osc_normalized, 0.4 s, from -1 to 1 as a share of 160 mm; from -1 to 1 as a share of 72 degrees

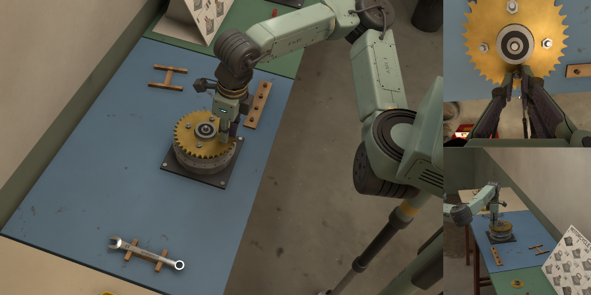R 576 -2 108, 0 -1 -100, 7 -100 1, 13. Base. Camera 337 621 903, 23 -57 -79, -89 -46 8

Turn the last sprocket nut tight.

[0.007, 0.023, -0.003, 0.004, -0.003, -0.587, 0.63, 0.000, 0.000, 0.000]
